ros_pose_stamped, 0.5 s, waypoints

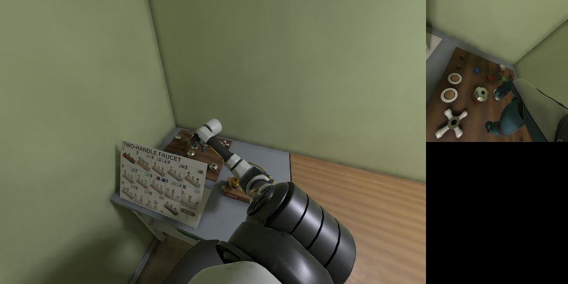R 521 -464 90, 0 0 -100, 100 -7 0, 59, tips 15 10 125, 23 84 125, 6 84 125, -10 41 66, -22 39 60. Base. Head -48 42. Camera 47 -68 689, 50 -55 -67, -74 -67 0
pose: {position: {x: 0.5212, y: -0.4642, z: 0.0895}, orientation: {x: 0.730, y: 0.684, z: -0.001, w: 0.001}}
gripper: {position: 0.0590}
thumb: {thumb_x: 0.0149, thumb_y: 0.0099, thumb_z: 0.1246}
index: {index_x: 0.0234, index_y: 0.0837, index_z: 0.1252}
middle: {middle_x: 0.0063, middle_y: 0.0840, middle_z: 0.1254}
ring: {ring_x: -0.0097, ring_y: 0.0407, ring_z: 0.0659}
little: {little_x: -0.0217, little_y: 0.0392, little_z: 0.0599}
base: {forward: 0.0000, left: 0.0000, turn_left: 0.000}
head: {pan: -0.837, tilt: 0.733}

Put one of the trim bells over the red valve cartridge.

pose: {position: {x: 0.5579, y: -0.4340, z: 0.0852}, orientation: {x: 0.602, y: 0.798, z: -0.001, w: -0.001}}
gripper: {position: 0.0592}
thumb: {thumb_x: 0.0150, thumb_y: 0.0096, thumb_z: 0.1246}
index: {index_x: 0.0234, index_y: 0.0839, index_z: 0.1252}
middle: {middle_x: 0.0062, middle_y: 0.0841, middle_z: 0.1254}
ring: {ring_x: -0.0097, ring_y: 0.0407, ring_z: 0.0655}
little: {little_x: -0.0215, little_y: 0.0392, little_z: 0.0600}
base: {forward: -0.0003, left: 0.0000, turn_left: 0.000}
head: {pan: -0.835, tilt: 0.733}
